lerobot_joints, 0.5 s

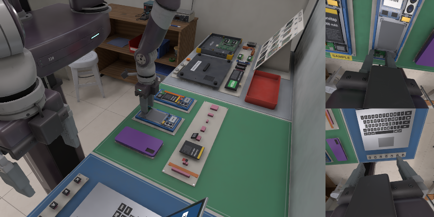R joints 22 16 20 131 0 12 -22, 299 -286 1066, 0 0 -100, 0 -100 0, 94. L joints -3 51 49 102 0 -23 -4, 262 179 835, 0 0 -100, -11 -99 0, 35. Torso joints 864. Base. Camera 550 -417 1362, -27 73 -63, 93 37 2
{"right_j1.pos": 22.1, "right_j2.pos": 16.0, "right_j3.pos": 20.5, "right_j4.pos": 131.4, "right_j5.pos": 0.1, "right_j6.pos": 12.3, "right_j7.pos": -22.2, "right_grip.pos": 100, "left_j1.pos": -2.8, "left_j2.pos": 51.5, "left_j3.pos": 49.4, "left_j4.pos": 101.9, "left_j5.pos": -0.1, "left_j6.pos": -22.7, "left_j7.pos": -3.6, "left_grip.pos": 38, "t1.pos": 863.8, "forward.pos": 0.0, "left.pos": 0.0, "turn_left.pos": 0.0}

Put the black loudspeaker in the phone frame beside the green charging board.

{"right_j1.pos": 22.1, "right_j2.pos": 15.9, "right_j3.pos": 20.5, "right_j4.pos": 131.4, "right_j5.pos": 0.1, "right_j6.pos": 12.2, "right_j7.pos": -22.3, "right_grip.pos": 100, "left_j1.pos": -3.5, "left_j2.pos": 48.7, "left_j3.pos": 48.7, "left_j4.pos": 103.7, "left_j5.pos": 0.1, "left_j6.pos": -21.8, "left_j7.pos": -3.2, "left_grip.pos": 38, "t1.pos": 863.9, "forward.pos": 0.1, "left.pos": -0.1, "turn_left.pos": 0.0}
